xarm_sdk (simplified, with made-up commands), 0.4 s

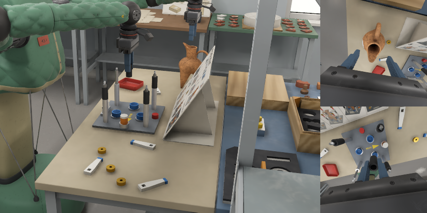R 648 -225 234, 0 0 -100, 8 -100 0, 22. L 781 263 255, 0 0 -100, 8 -100 0, 78. Camera 1192 -1593 752, -26 87 -42, 95 30 3
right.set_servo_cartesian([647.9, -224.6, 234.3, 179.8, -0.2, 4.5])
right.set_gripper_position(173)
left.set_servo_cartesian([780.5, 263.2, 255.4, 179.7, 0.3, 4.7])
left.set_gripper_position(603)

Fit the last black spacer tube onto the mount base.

right.set_servo_cartesian([577.0, -147.3, 254.0, 180.2, 0.2, -5.7])
right.set_gripper_position(0)
left.set_servo_cartesian([780.7, 263.8, 255.3, 179.7, 0.3, 4.7])
